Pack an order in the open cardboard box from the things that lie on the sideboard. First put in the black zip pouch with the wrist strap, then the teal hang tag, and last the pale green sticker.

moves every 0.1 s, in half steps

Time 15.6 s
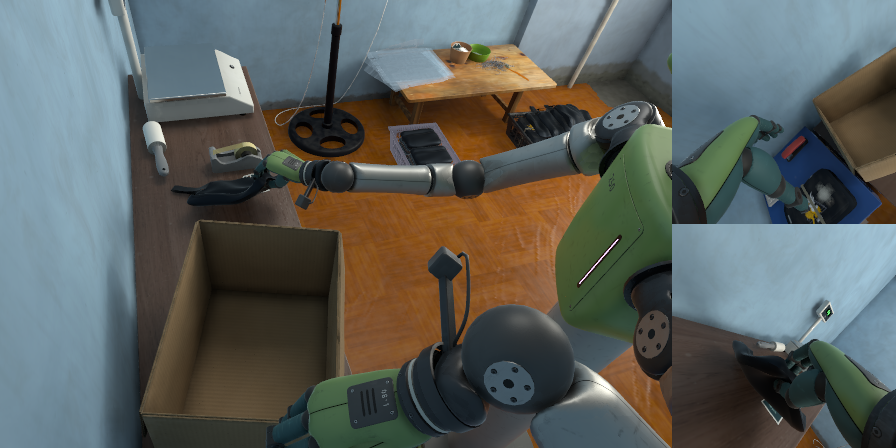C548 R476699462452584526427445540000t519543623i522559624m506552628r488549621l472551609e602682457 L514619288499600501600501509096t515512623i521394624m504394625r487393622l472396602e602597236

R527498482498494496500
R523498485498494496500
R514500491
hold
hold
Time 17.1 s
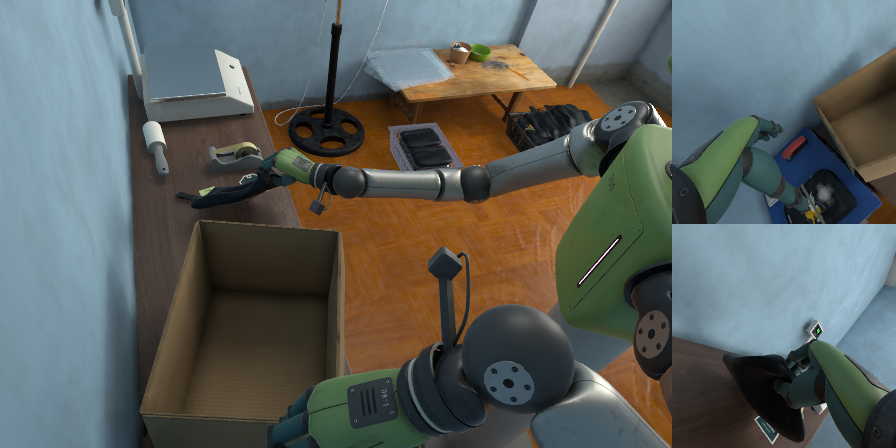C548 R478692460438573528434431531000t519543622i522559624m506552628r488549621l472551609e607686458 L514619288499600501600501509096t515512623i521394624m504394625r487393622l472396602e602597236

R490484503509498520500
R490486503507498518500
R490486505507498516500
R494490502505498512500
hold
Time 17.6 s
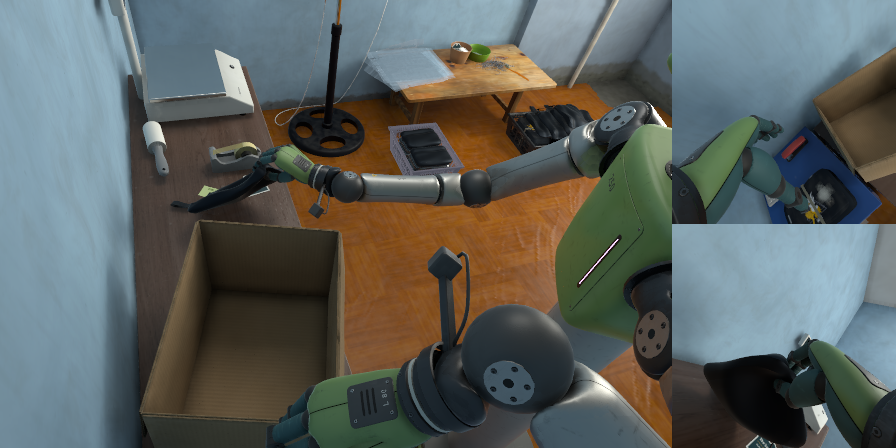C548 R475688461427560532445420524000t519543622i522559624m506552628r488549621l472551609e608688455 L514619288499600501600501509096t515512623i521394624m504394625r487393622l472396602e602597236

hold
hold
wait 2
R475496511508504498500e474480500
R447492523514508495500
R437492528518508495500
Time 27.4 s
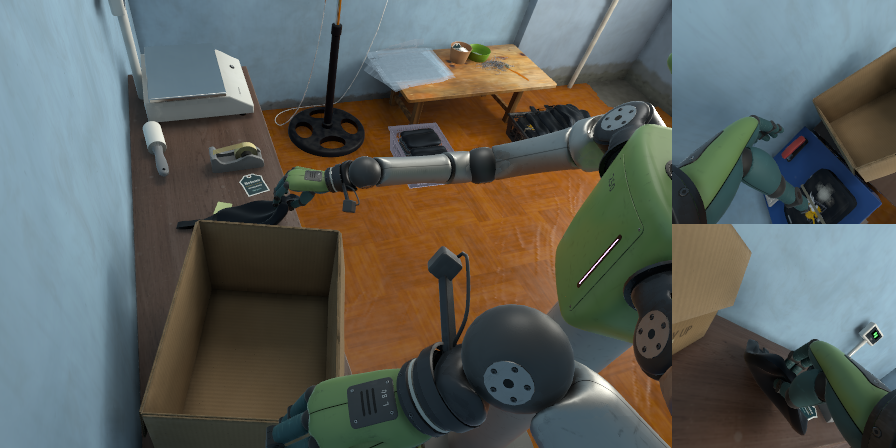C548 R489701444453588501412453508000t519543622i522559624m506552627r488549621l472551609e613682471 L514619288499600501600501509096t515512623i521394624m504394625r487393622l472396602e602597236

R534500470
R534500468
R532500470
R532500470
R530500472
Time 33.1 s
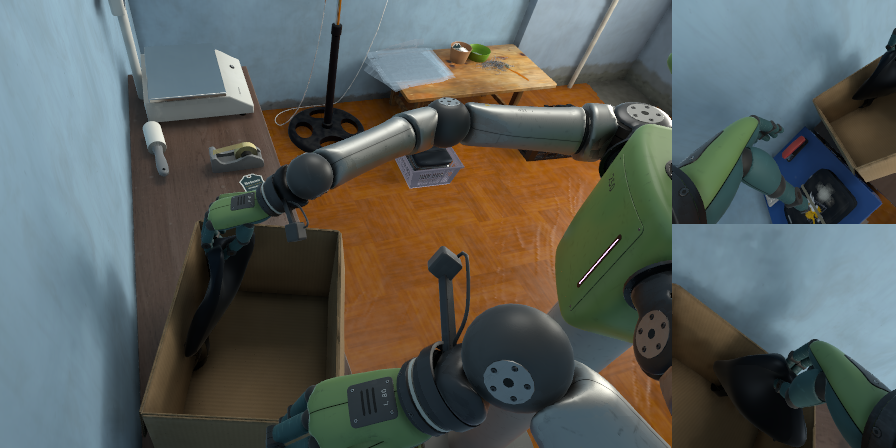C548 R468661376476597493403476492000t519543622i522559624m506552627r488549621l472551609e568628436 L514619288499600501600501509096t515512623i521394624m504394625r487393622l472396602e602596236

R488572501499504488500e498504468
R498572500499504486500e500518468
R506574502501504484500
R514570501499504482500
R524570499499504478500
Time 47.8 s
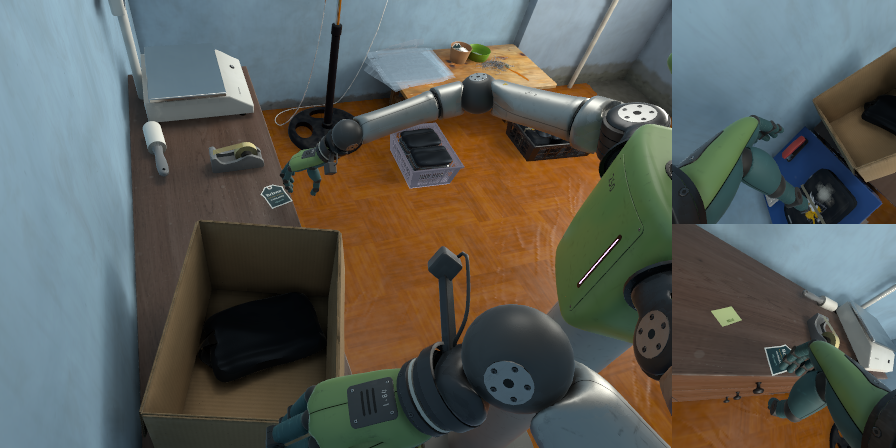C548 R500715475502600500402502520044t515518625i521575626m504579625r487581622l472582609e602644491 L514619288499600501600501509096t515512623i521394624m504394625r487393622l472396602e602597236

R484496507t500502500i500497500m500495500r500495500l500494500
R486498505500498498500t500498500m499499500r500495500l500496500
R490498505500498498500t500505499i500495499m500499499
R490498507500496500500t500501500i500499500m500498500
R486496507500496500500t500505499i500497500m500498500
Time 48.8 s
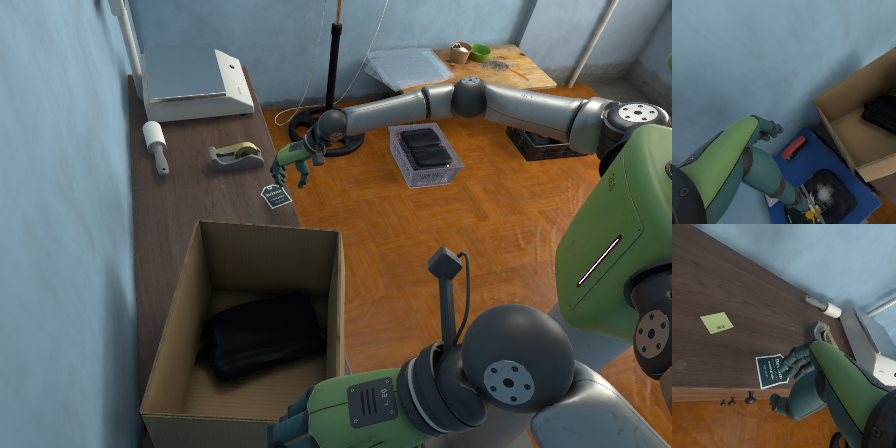C548 R492713478504600500401504514035t515522624i521572625m504572625r487573622l472575609e596644486 L514619288499600501600501509096t515512623i521394624m504394625r487393622l472396602e602597236

R486498507500498500500
R490498505500498500500
hold
R500500500
hold
R500504500
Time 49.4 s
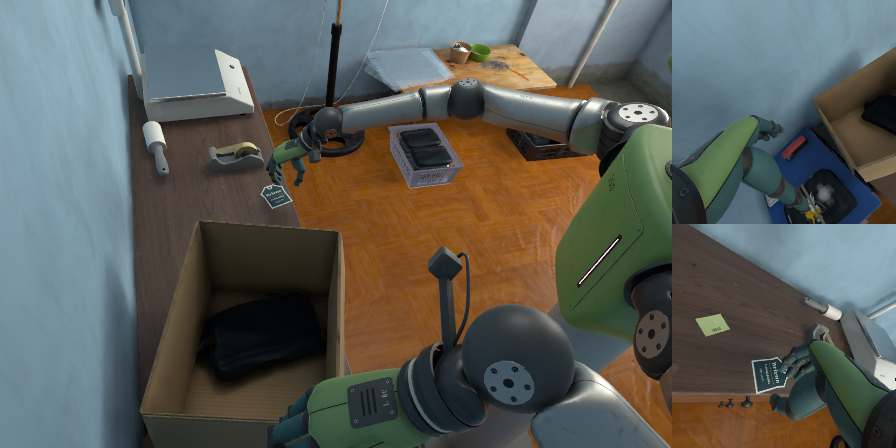C548 R490713479504600499401504513035t515522624i521572625m504572625r487573622l472575609e594644484 L514619288499600501600501509096t515512623i521394624m504394625r487393622l472396602e602597236

R500516500500496500500
R498530500500494500500
R498540502500492500500
R498542500500492500500
R500538502500492500500
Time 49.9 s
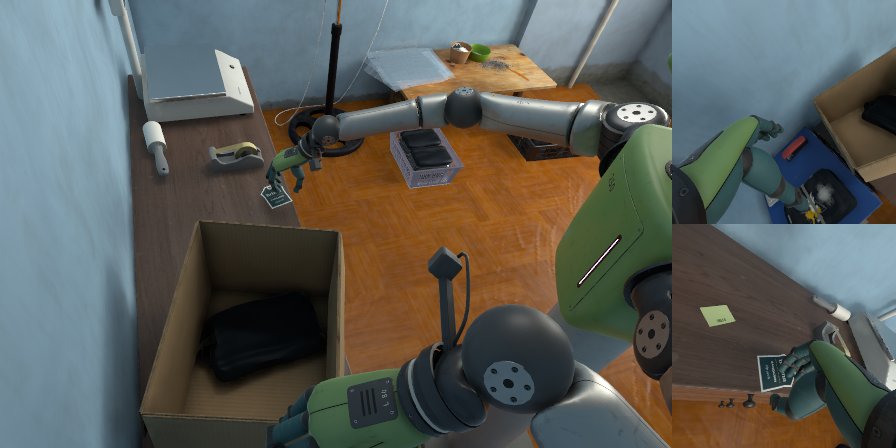C548 R489721479504600500400504507035t515522624i521572625m504572625r487573622l472575609e593648481 L514619288499600501600501509096t515512623i521394624m504394625r487393622l472396602e602597236

R498528502500494500500
R500518502
R500508500500498500500
R500506500
hold
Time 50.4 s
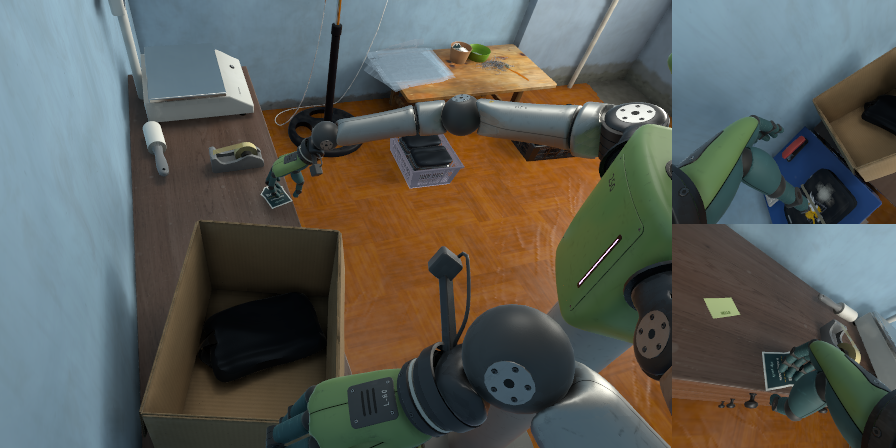C548 R489725480504600500400504504035t515522624i521571625m504571625r487573622l472575609e592651478 L514619288499600501600501509096t515512623i521394624m504394625r487393622l472396602e602597236

hold
R502506500i500501501
hold
R504508500
R508508504500496498500i500502501
R514508505500490498500
R520508507500488496500
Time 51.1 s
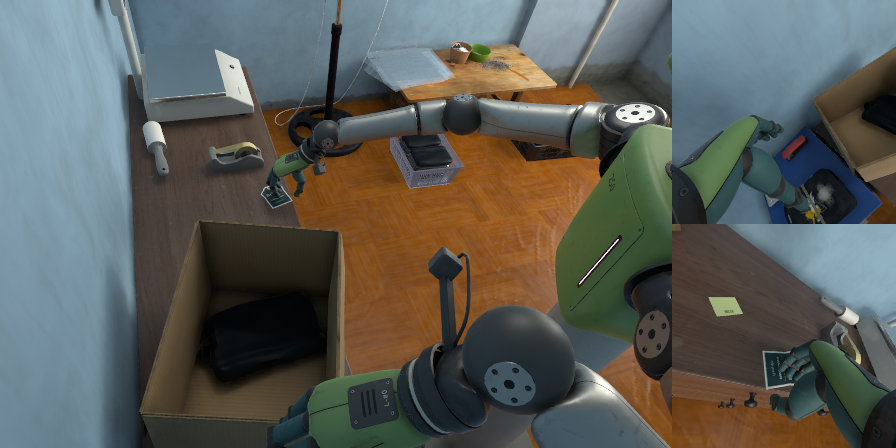C548 R490725480503600500400503499036t515522624i521574626m504572625r487573622l472575609e593651479 L514619288499600501600501509096t515512623i521394624m504394625r487393622l472396602e602597236

R523508509502488496500
R516508507502492496500
Ri500497499
hold
hold
R504508502i500498500
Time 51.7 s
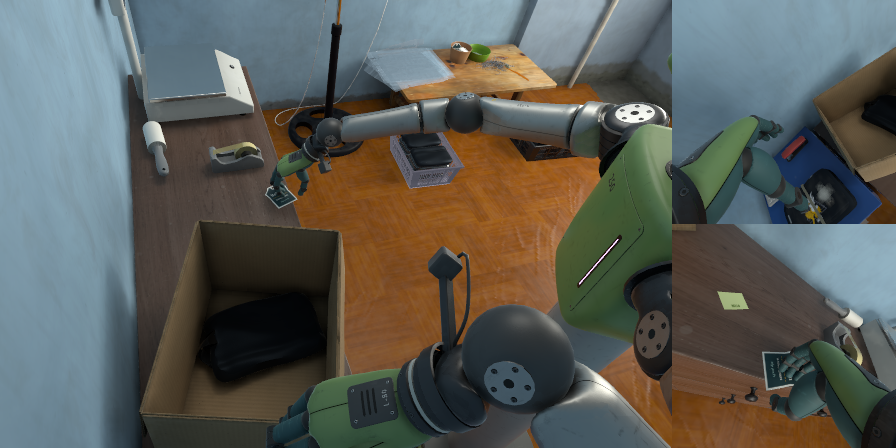C548 R492725481504600500400504494035t515522624i521572625m504572625r487573622l472575609e595651481 L514619288499600501600501509096t515512623i521394624m504394625r487393622l472396602e602597236

hold
R510508503
R514508505
R514508505
R512506503500500500500
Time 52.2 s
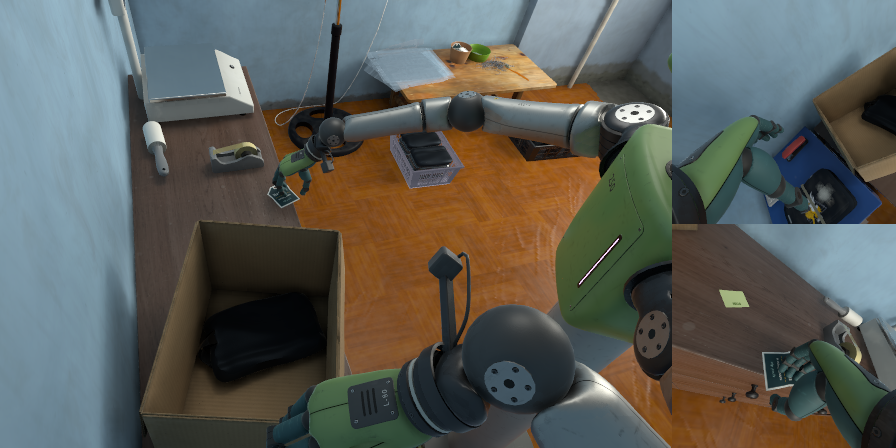C548 R494725481504600500400504494035t515522624i521572625m504572625r487573622l472575609e597651483 L514619288499600501600501509096t515512623i521394624m504394625r487393622l472396602e602597236

R510504503500500502500
R508504504500500508500
R506506502499500520500
R508510502498500530500
R508510502498500534500
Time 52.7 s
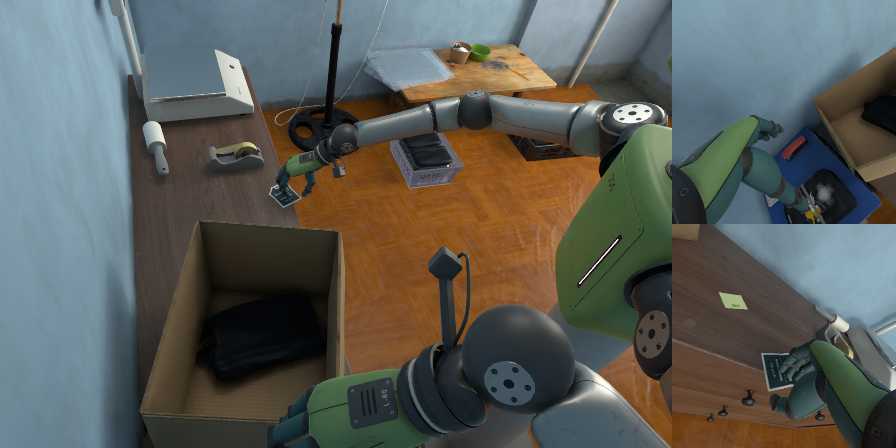C548 R495726482486599500401486494035t515522624i521571625m504572625r487573622l472574609e604653489 L514619288499600501600501509096t515512623i521394624m504394625r487393622l472396602e602597236

R508512500496500536500
R506512500496500536500i499501500
R506512500498500534500
R506512498498500534500i500501500
R506512498496500534500
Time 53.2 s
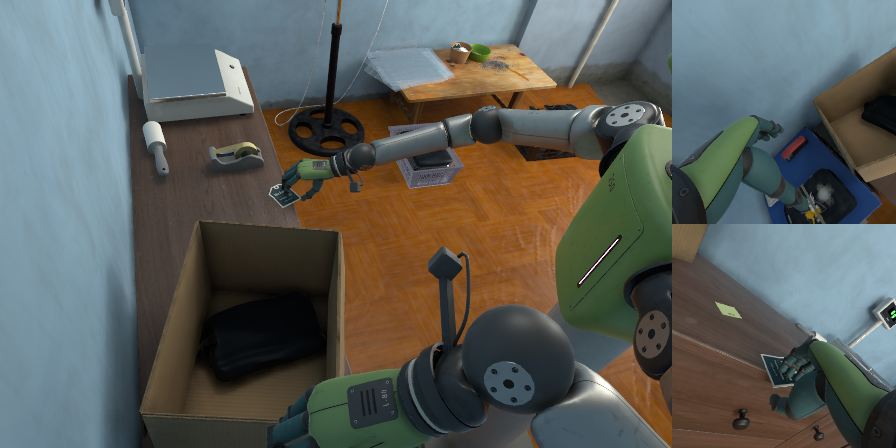C548 R496728482455589498411455495035t515522624i521572625m504572625r487573622l472574609e616665490 L514619288499600501600501509096t515512623i521394624m504394625r487393622l472396602e602597236

R504514498496500536500
R504512500498500532500
R502508502499500518500
R500504500
hold
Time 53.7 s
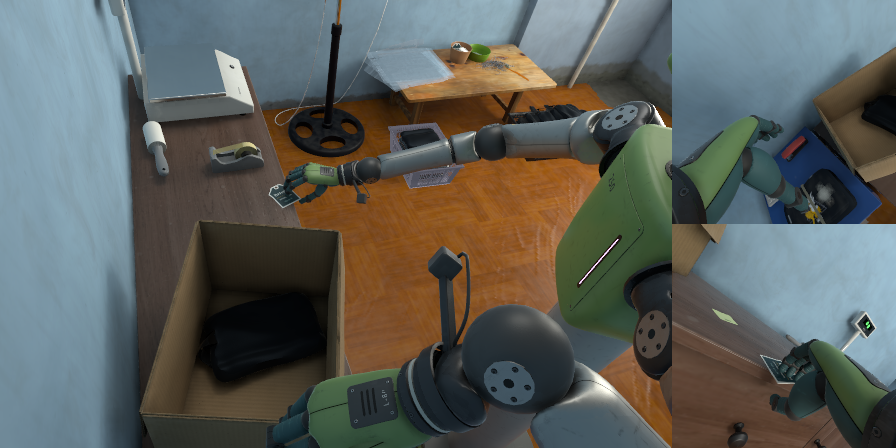C548 R496729482439579497421439496036t515521624i521572625m504573625r487573622l472574609e622674486 L514619288499600501600501509096t515512623i521394624m504394625r487393622l472396602e602597236

hold
R498500500t500503500i500496500m500496500r500495500l500496500
R494500500500500500500t500504500i500495500m500495500r500494500l500495500
R492498498t500504500i500495500m500495500r500494500l500495500
R494498498t500504500i500495500m500495500r500494500l500495500
R494498498t500503500i500495500m500495500r500494500l500495500
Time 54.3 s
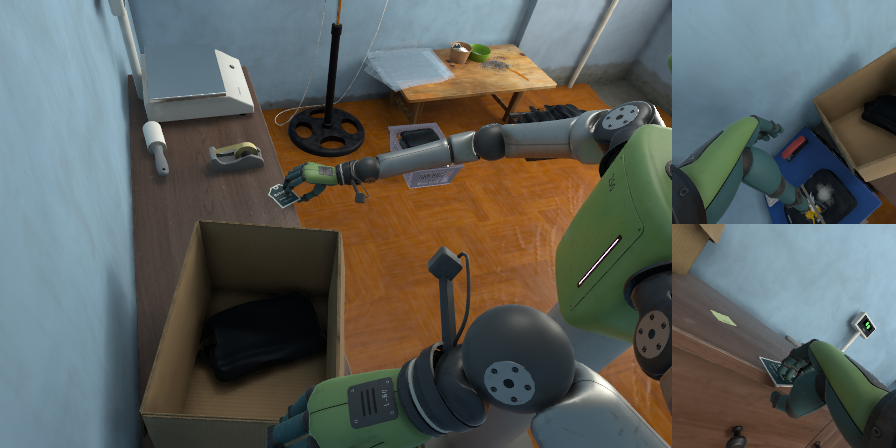C548 R495728482439579497421439496028t515525624i521568625m504568625r487567622l472569609e621674486 L514619288499600501600501509096t515512623i521394624m504394625r487393622l472396602e602597236

R494500500t500503500i500495500m500495500r500494500l500495500
R494500500t500504500i500495500m500495500r500494500l500495500
R494500500t500504500i500494500m500495500r500494500l500495500
R494500500t500504500i500494500m500495500r500494500l500495500
R496500500t500504500i500494500m500495500r500494499l501495500
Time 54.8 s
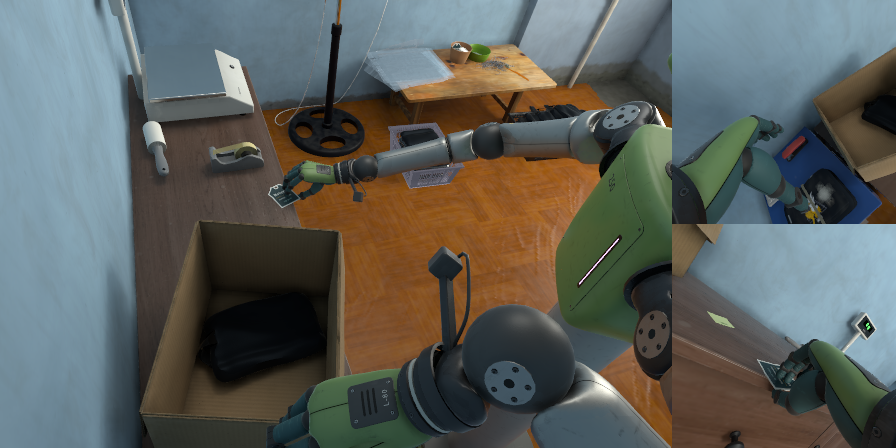C548 R493727482439579496421439496015t515531624i521560626m504561625r487556622l472561609e619673486 L514619288499600501600501509096t515512623i521394624m504394625r487393622l472396602e602597236

R496502500t500504500i500493499m500495500r500494499l501495500
R496502500t500505500i500493499m500495500r500494500l500495500
Rt500505500i500493499m500495500r500495500l500495500
Rt500506500i500493499m500495500r500496500l500495500
R502506502t500501500i500493499m500494500l500495500
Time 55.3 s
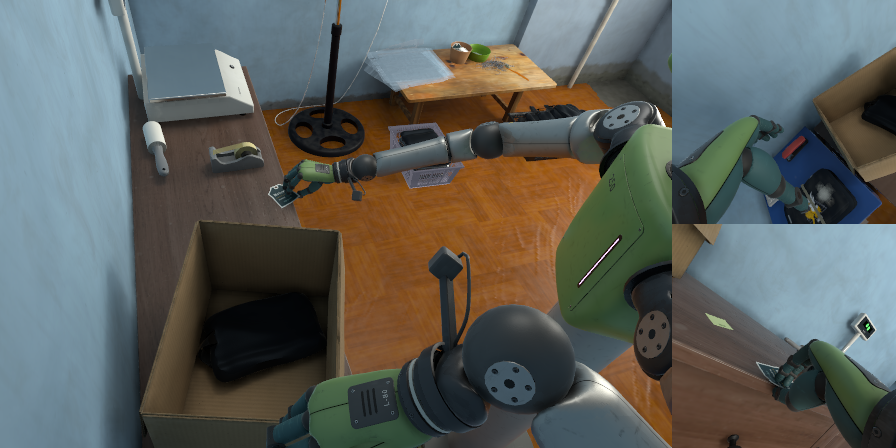C548 R492726482438579496421438496007t515533625i521554626m504556626r487550622l472553609e618673486 L514619288499600501600501509096t515512623i521394624m504394625r487393622l472396602e602597236

R504508502t500501499i500493498m500493499l500496500
R504508502t500508498i500495498m500497498
R506510502t501513497i499494498m500496498
R508510504
R510506503
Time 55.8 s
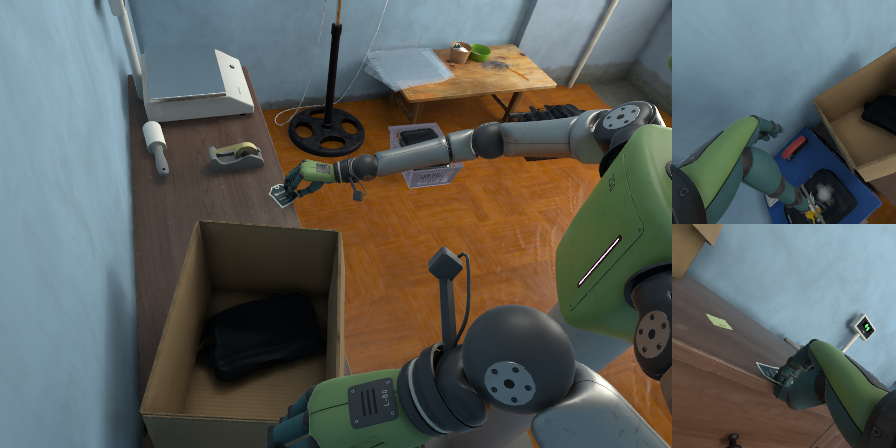C548 R493726482438579496422438495003t515536625i521553626m503555627r487549622l472549609e619673486 L514619288499600501600501509096t515512623i521394624m504394625r487393622l472396602e602597236

R514496507
R518482507
R510456505500500492500t501509498m501496498
R498434502501500482500
R478424495503500476500i500493498
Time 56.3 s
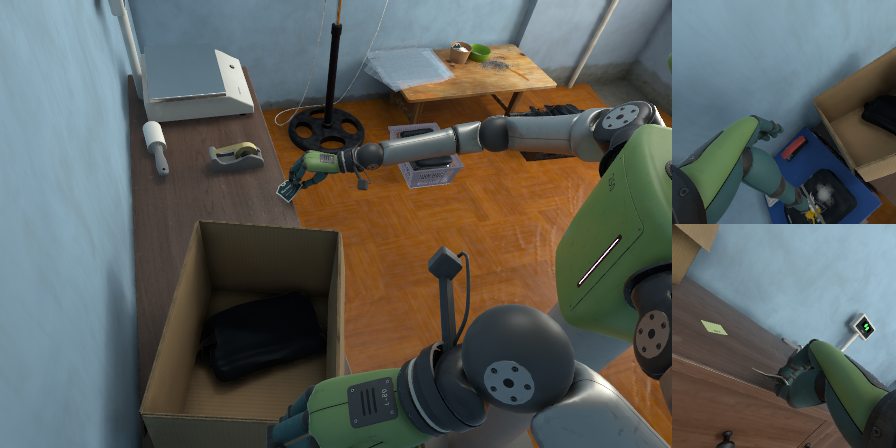C548 R496719483442581497419442496000t515538625i521553626m504552626r487548622l472549609e623669491 L514619288499600501600501509096t515512623i521394624m504394625r487393622l472396602e602597236

R461430488502500472500
R445438485502500470500t501508498m500497499
R435446482502500468500i499494498
R431450480502500468500i499494498
R429450478502500468500t501509497m500497498
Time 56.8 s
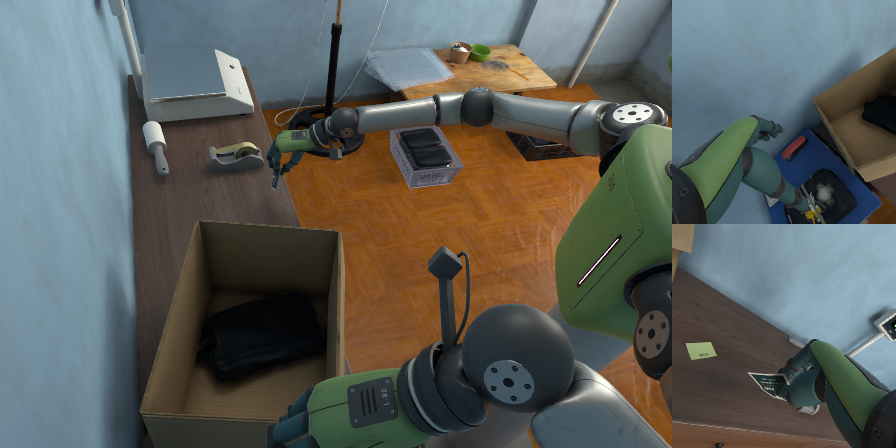C548 R482702479470595498405470495000t515538625i522551626m504552626r487548622l472549609e603651489 L514619288499600500600501509096t515512623i521394624m504394625r487393622l472396602e602596236

R437456480502500472500
R449464483503500476500
R471478492
R490492497i499494498
R500502502500502500500
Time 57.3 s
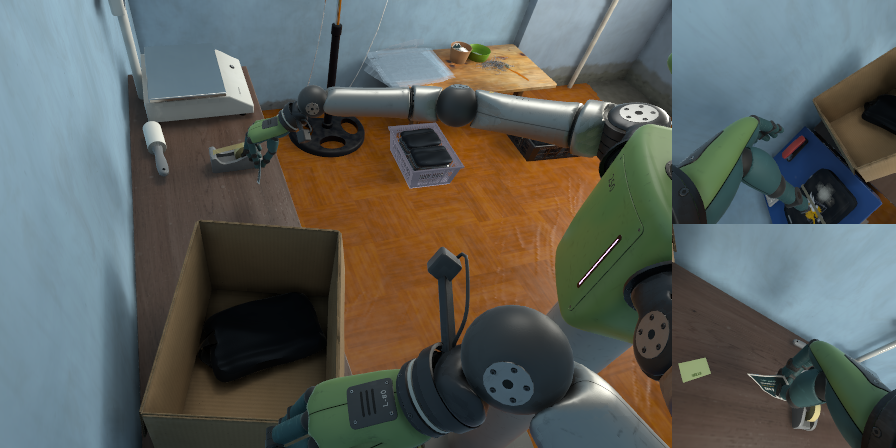C548 R472694475486599499401486494000t515538625i522551626m504552626r487548622l472549609e586642475 L514620288499600501600501509096t515512623i521394624m504394625r487393622l472396602e602596236

hold
R500500500
R500500502
R500494494500498498500
R502472470500496496500
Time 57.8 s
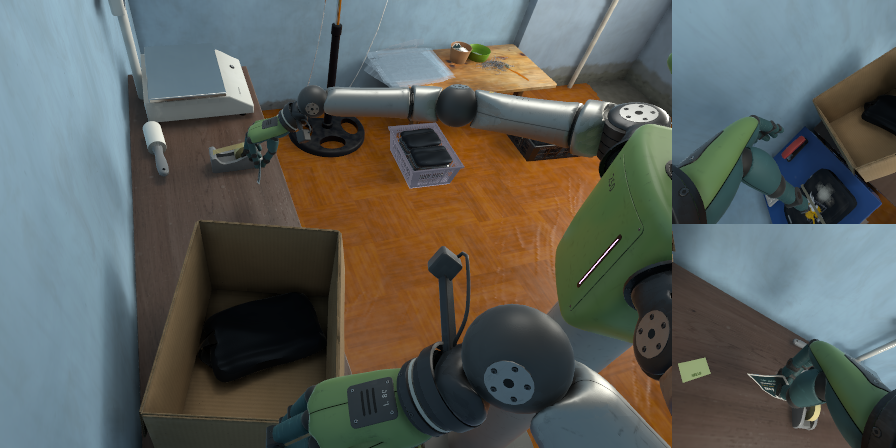C548 R472694475487599499401487494000t515538625i522551626m504552626r487548622l472549609e586642474 L514619288499600501600501509096t515512623i521394624m504394625r487393622l472396602e602597236

R503450446498494496500
R504436430498492494500
R503432422498490492500
R505430418497490490500
R507430417497490490500e481460483
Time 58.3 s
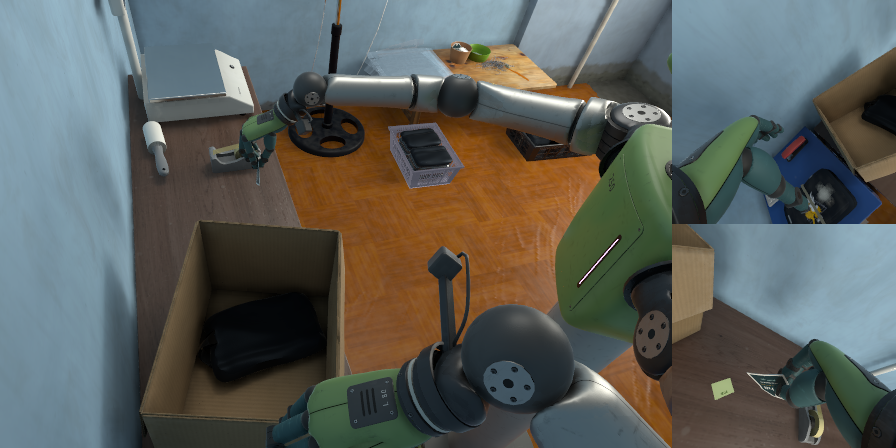C548 R473677456493600496401493487000t515538625i522551626m504552626r487548622l472549609e584635474 L514619288499600501600501509096t515512623i521394624m504394625r487393622l472396602e602596236

R507434417500490492500e481458479
R505434416500490492500
R507436415497492490500
R507438413499492490500
R507442413500492492500
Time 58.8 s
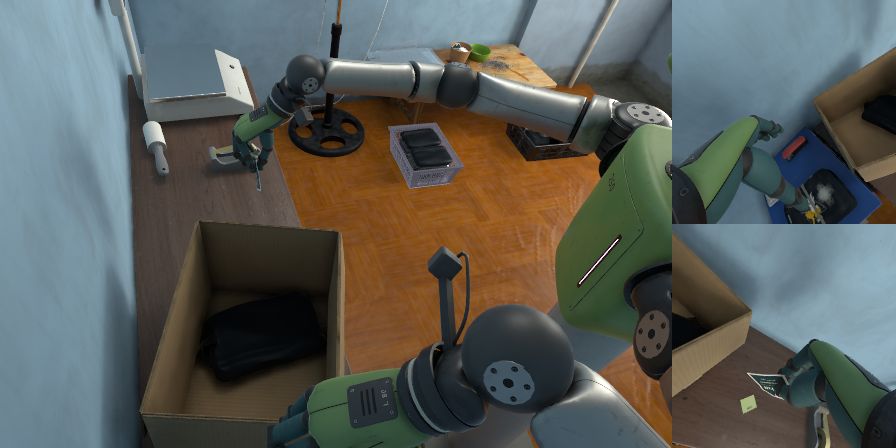C548 R475661435501600495402500479000t515538625i522551626m504552626r487548622l472549609e577625466 L514619288499600501600501509096t515512623i521394624m504394625r487393622l472396602e602596236

R509444409500492492500
R511450407502492492500
R510456403502492492500e479462443
R514466399502492492500
R516482399504492492500
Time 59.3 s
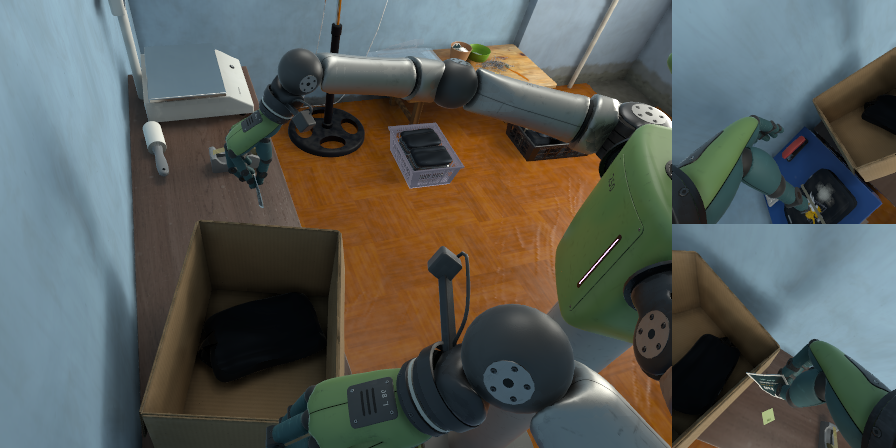C548 R478648409509600497404508472000t515538625i522551626m504552626r487548622l472549609e571616451 L514619288499600501600501509096t515512623i521394624m504394625r487393622l472396602e602596236

R516510401506492492500
R517534407506492492500e489494441
R517560419506494494500e493494454
R516578437506496496500e494510462
R515592451506496494500e494532466
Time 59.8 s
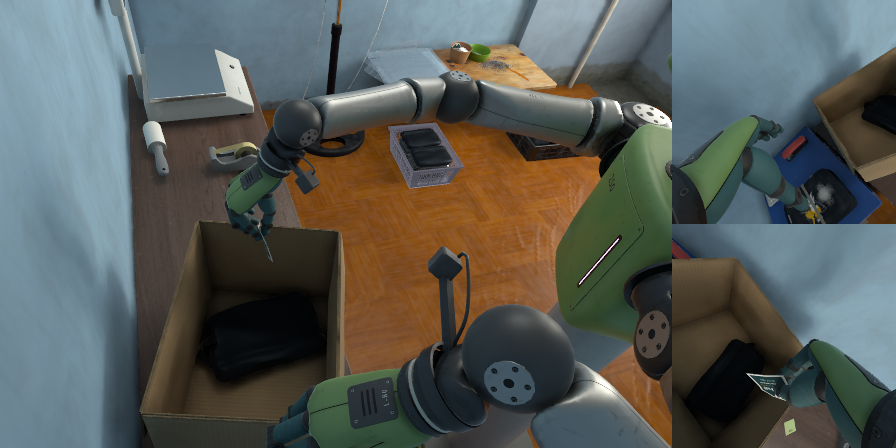C548 R484658383517599503408517466000t515538625i522551626m504552626r487548622l472549609e568615436 L514619288499600501600501509096t515512623i521394624m504394625r487393622l472396602e602596236

R512598459504496494500e496544468
R510600467504496496500
R511602475504496498500
R509604479504496498500
R507606486504496498500
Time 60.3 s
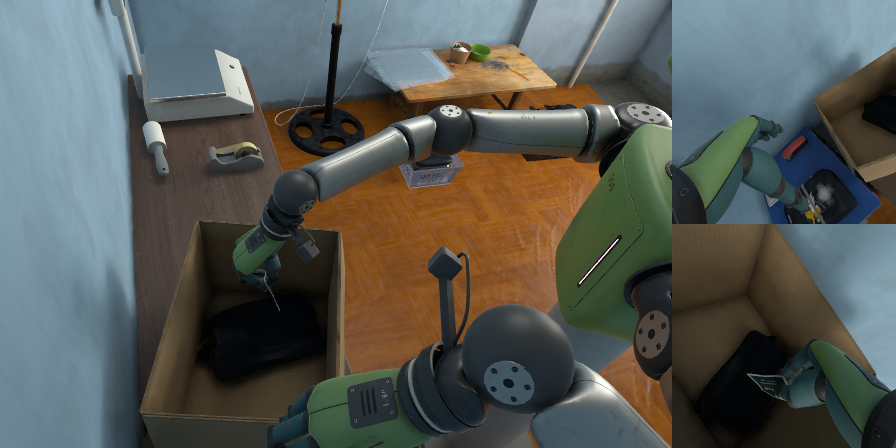C548 R487686375521597508410522463000t515538625i522551626m504552626r487548622l472549609e568629428 L514619288499600501600501509096t515512623i521394624m504394625r487393622l472396602e602597236

R507604488502498498500
R506594492502498498500
R502576496
R500552498
R500524500
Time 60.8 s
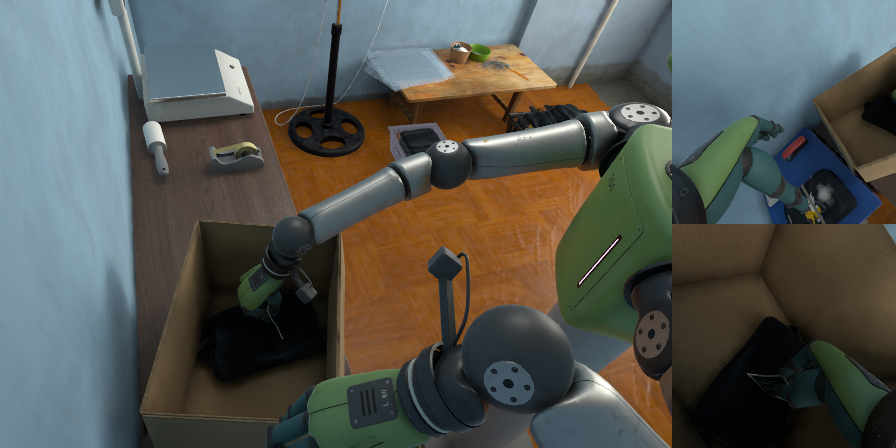C548 R488709373523597510411525462000t515538625i522551626m504552626r487548622l472549609e570641419 L514619288499600501600501509096t515512623i521394624m504394625r487393622l472396602e602597236

hold
hold
hold
Rt501508498m500497499
R500498500t501501499i500502500m500504500r500507501l499507501
R500496500t500490500i500510500m500514500r499520502l499519501
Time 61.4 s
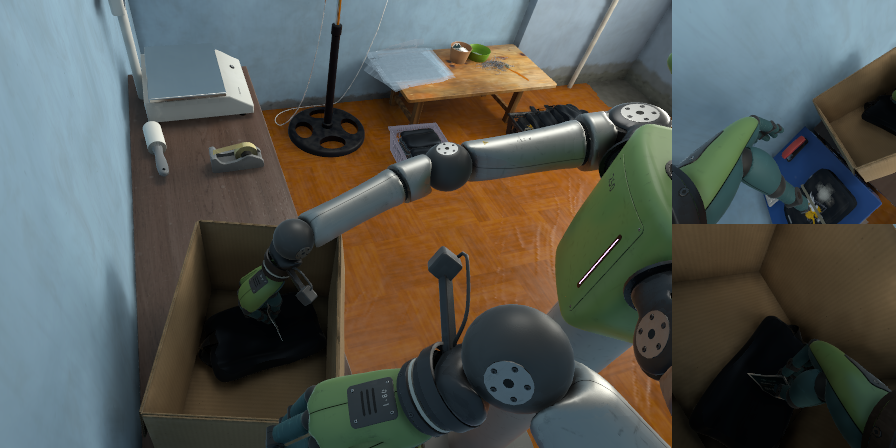C548 R488709373522597510411524462000t515537625i521551626m504554626r487551622l472553610e570641419 L514619288499600501600501509096t515512623i521394624m504394625r487393622l472396602e602597236

R500494502t500484500i499520500m500520501r500520500l500522501
R500478502t500485500i499519499m500515500r501514499l501515499
R498458504i500513499m500508499r501507498
R498432508m500502499r501505499l501504499
R497412516498502502500e491452545
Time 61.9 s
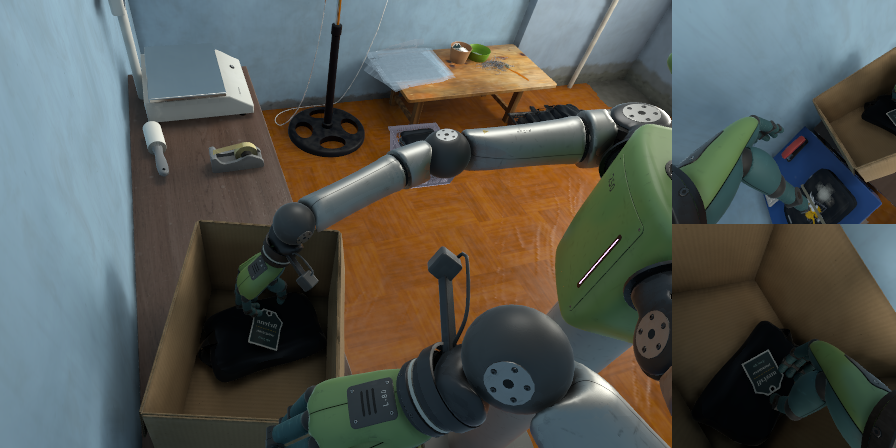C548 R487698374522597510411524462034t515522625i521571625m504572625r488571621l472572609e569637424 L514619288499600501600501509096t515512623i521394624m504394625r487393622l472396602e602597236

R497404522r500502500e493446548
R498402528498502502500e495448546
R496404532498502504500l500501500
R494406540498502504500
R495408546498502504500
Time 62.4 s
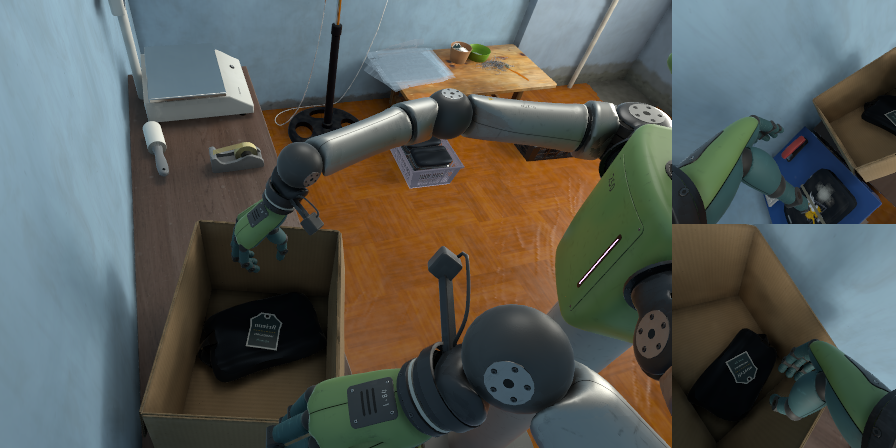C548 R486674382518598508409520463035t515521625i521572625m504572625r488572621l473574609e568623437 L514619288499600501600501509096t515512623i521394624m504394625r487393622l472396602e602597236

R493416554498504504500
R492432571498504506500e511466555
R493454585496504506500e516476565
R493488593496506506500
R491522593498506506500
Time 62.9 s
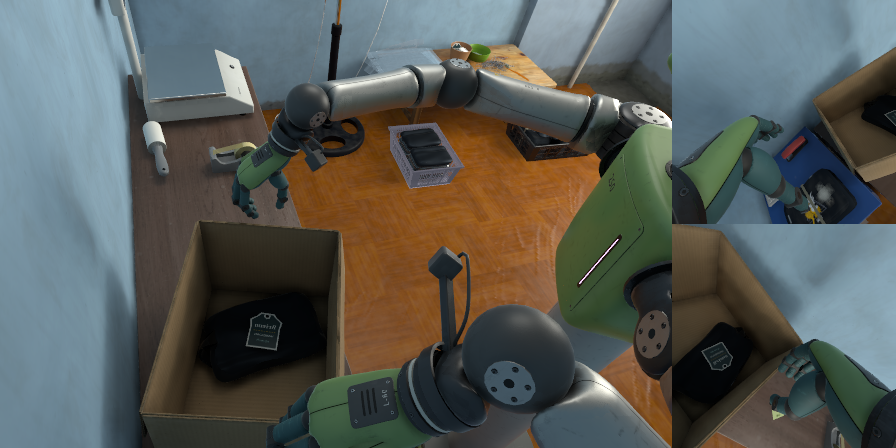C548 R484660405512599505406513467035t515521625i521572625m504572625r488572621l472574609e572617453 L514619288499600501600501509096t515512623i521394624m504394625r487393622l472396602e602597236

R491548587498504506500
R491562581498504506500
R490572575498504504500
R490576569498504504500
R490580567498504504500e515536525
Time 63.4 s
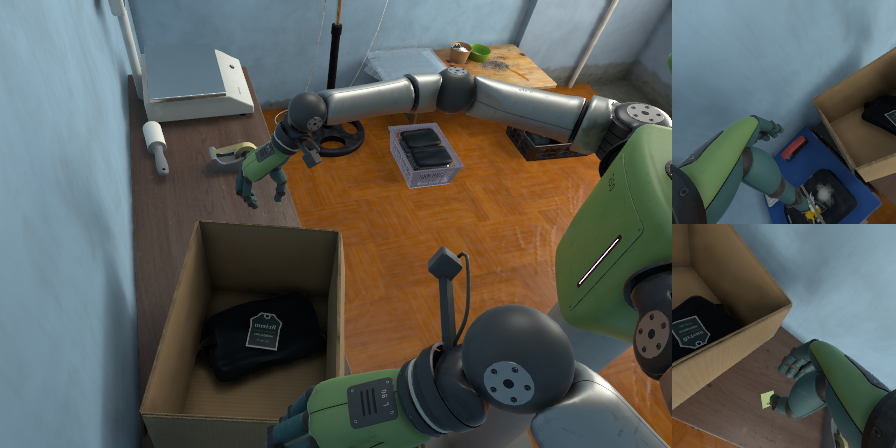C548 R482675424508600503405508471035t515521625i521572625m504572625r487572621l472574609e577627466 L514619288499600501600501509096t515512623i521394624m504394625r487393622l472396602e602597236

R492582565500504504500
R491582559500504504500
R491588555498504504500
R491590549
R492588541500502502500
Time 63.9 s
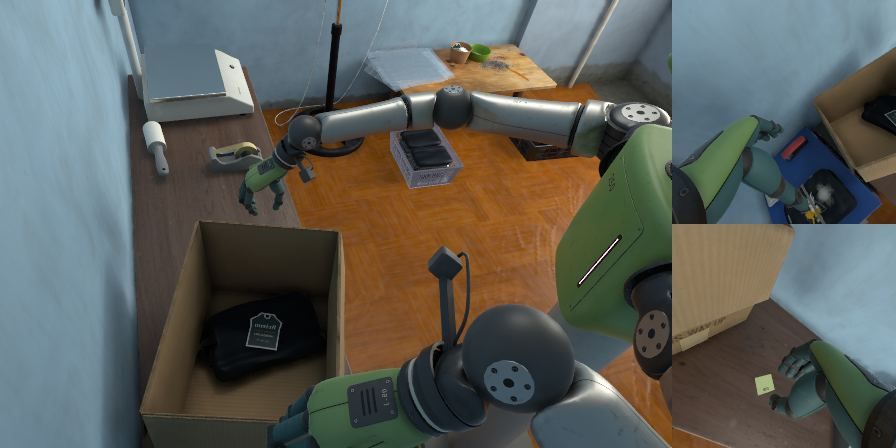C548 R479701441505600501404505474035t515521625i521572625m504572625r487572621l472574609e580639467 L514619288499600501600501509096t515512623i521394624m504394625r487393622l472396602e602597236

R494576526
R497562516500502502500
R498534506
hold
R500500500
hold
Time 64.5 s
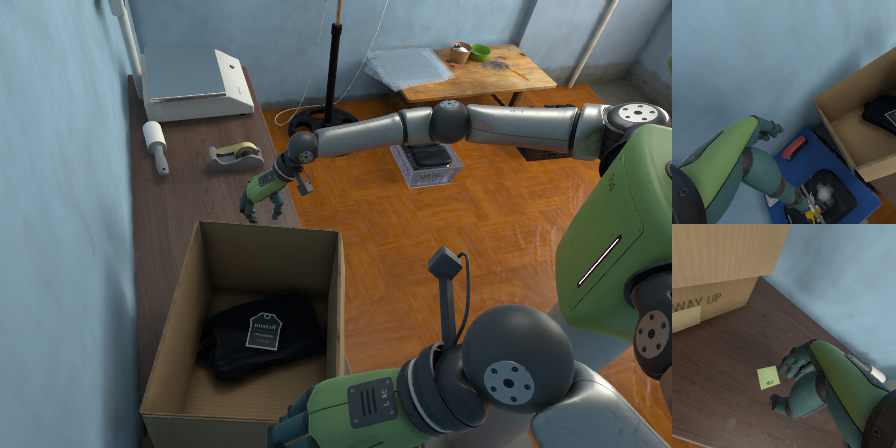C548 R478712444504600501403504475035t515521625i521572625m504572625r487572621l472574609e581646464 L514619288499600501600501509096t515512623i521394624m504394625r487393622l472396602e602597236

R500504500
R500516498
R500530496
R502540496
R502544498
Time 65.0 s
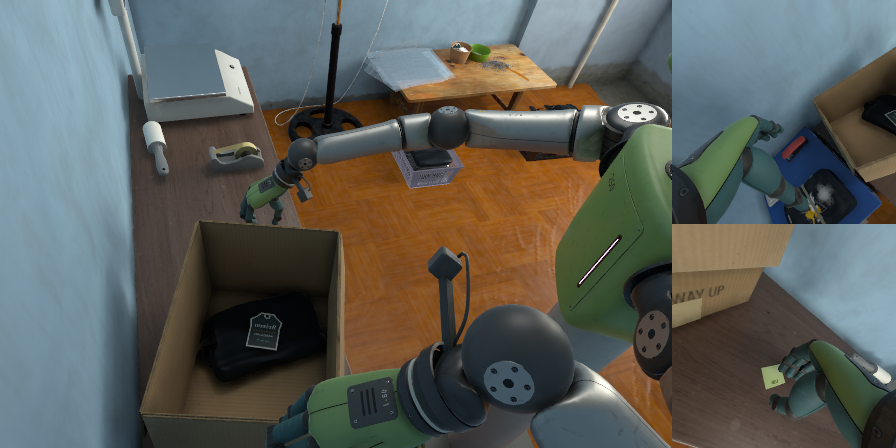C548 R478718443504600501403504475035t515521625i521572625m504572625r487572621l472574609e580649461 L514619288499600501600501509096t515512623i521394624m504394625r487393622l472396602e602597236

R502538498
R500528496
R500516500
R500508500
R500506500
